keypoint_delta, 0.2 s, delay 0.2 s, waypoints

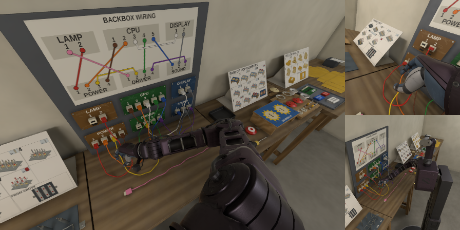R -221 552 300, -45 88 -14, -79 -32 53, 17, tips 13 19 105, 13 60 105, 5 36 62, -9 34 55, -18 33 51. Base. Head -47 43. Camera 1578, 0 68 73, 100 0 0

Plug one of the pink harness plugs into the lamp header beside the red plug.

R530550493481484468484488488t500500500i500500500m500500499r500500500l500500500 B500500500 E499500
